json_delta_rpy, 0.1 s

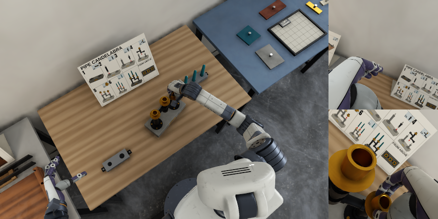R 575 -231 183, 0 1 -100, 100 8 0, 22, tips 14 27 124, 25 63 126, 6 65 125, -10 43 56, -22 42 51. L 458 341 532, 39 -76 -52, -89 -45 0, 96, tips 15 12 123, 21 -106 124, 4 -106 125, -13 -107 122, -28 -104 102. Base. Camera 147 131 1435, 29 -20 -93, -60 -80 -2

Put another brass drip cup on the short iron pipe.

{"right": {"position": {"x": -0.2, "y": -1.0, "z": -0.1}, "rotation": {"roll": 0.3, "pitch": -0.2, "yaw": -12.7}, "grip": 0.07, "thumb": {"thumb_x": 0.2, "thumb_y": -2.0, "thumb_z": 1.0}, "index": {"index_x": -0.2, "index_y": 1.5, "index_z": 0.3}, "middle": {"middle_x": 0.3, "middle_y": 1.1, "middle_z": 1.1}}}
